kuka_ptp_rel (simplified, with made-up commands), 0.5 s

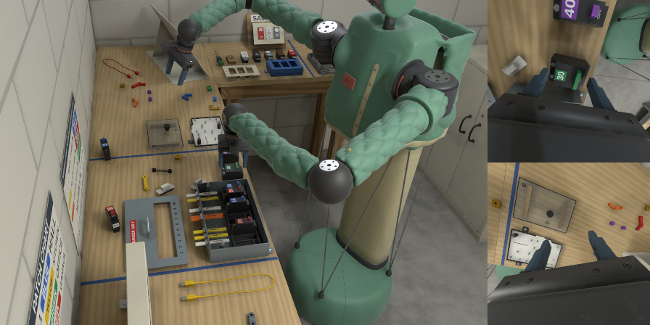R joints 71 96 -70 126 -105 83 23, 565 -600 233, 25 -18 -95, 14 -97 22, 72. L joints 84 14 -99 112 -100 83 -20, 570 -161 73, 0 0 -100, -87 49 0, 74. Torso joints 729. Base. Camera 1388 973 1137, -49 -63 -60, -82 58 5

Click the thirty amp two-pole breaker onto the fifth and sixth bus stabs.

R: PTP_REL {A1 0.02, A2 -0.01, A3 0.04, A4 0.06, A5 0.02, A6 0.06, A7 0.06}
L: PTP_REL {A1 -0.18, A2 -0.14, A3 -1.05, A4 -0.29, A5 -0.67, A6 -1.00, A7 0.28}
